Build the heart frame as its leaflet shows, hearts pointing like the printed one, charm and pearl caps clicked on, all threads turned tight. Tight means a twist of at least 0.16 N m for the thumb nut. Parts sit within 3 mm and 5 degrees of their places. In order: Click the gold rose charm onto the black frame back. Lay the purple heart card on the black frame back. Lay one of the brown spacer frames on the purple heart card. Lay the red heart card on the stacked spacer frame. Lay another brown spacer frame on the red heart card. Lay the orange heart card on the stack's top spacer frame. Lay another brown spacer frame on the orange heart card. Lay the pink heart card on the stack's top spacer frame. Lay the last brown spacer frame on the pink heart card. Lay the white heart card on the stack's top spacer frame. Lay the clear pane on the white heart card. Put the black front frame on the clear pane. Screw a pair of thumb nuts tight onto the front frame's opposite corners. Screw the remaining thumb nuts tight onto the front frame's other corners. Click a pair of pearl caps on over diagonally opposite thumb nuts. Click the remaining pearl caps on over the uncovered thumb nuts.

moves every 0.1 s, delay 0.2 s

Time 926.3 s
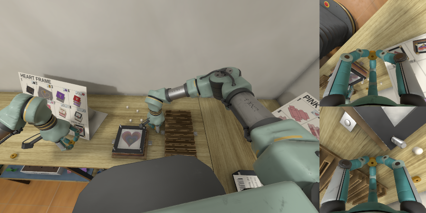C550 R494662346500600500478500598020t500482646i514509647m483510646e554569332 L400634311500600500402500520018t500517646i515491646m485492647e363582251

Ri488492493
hold
Rm512492493
hold
hold
R498477498 L518499499500487501500e505501512
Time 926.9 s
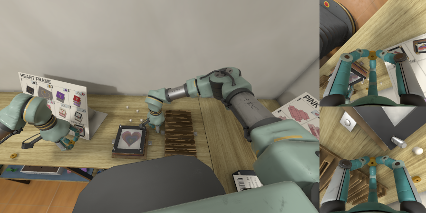C550 R494662346500600500478500598018t500483646i513509646m485509646e554569332 L400634311500600500402500520018t500517646i515491646m485492647e363582251

R494457496500498500500 L535499498500473500500e509502521
R488445494500487500500 L550500498500461500500e514503531
R484447492500474500500 L556500498500456500500e516503535
R477455489500463500500i489491493 L558500497500455500500e519502538
R472460488500458500500 L558500497500454500500e522503540
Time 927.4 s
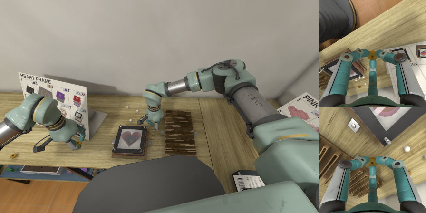C550 R491651345500600500473500596018t500483646i513509646m485509646e555563333 L410634311500600500400500494018t500517646i515491646m485492647e365583255

R468465486500456500500 L558500497500454500500e526509539
R467468486500457500500 L558500497500453500500
R476477489500468500500 L558500497500453500500
R486486493 L556500497500456500500
L542500498500467499500t501491496i486509492m513505494
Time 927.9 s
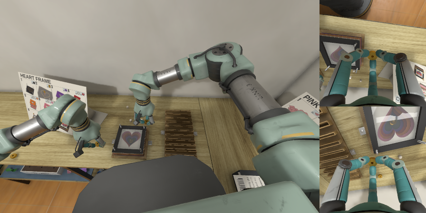C550 R480637341500600500427500568018t500483646i514508646m485509646e546550334 L432634310499600500421500438018t500517646i515491646m485492647e373585269

L526499498
hold
hold
Lt501494497i489505494m508504496
Lt501494497
